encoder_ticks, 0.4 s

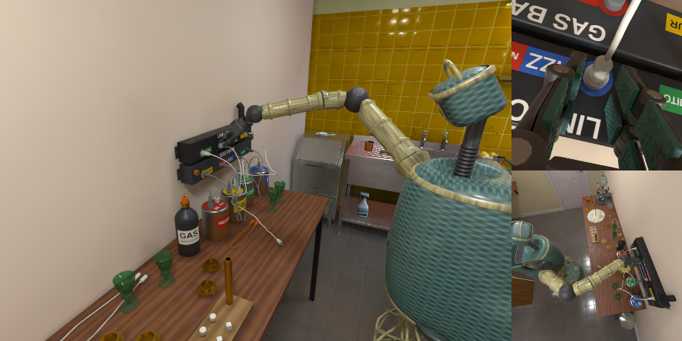R joints 134 31 41 79 -80 -38 43, 1028 -277 437, 74 2 -68, -3 100 0, 30. Torso joints 684. Base. Camera 256 916 804, 42 -84 -35, -89 -45 1
3568,2404,2509,2945,1135,1613,2536,30,684,0,0,2048

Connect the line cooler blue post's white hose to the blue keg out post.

3632,2457,2537,3043,1191,1529,2403,30,684,0,0,2048
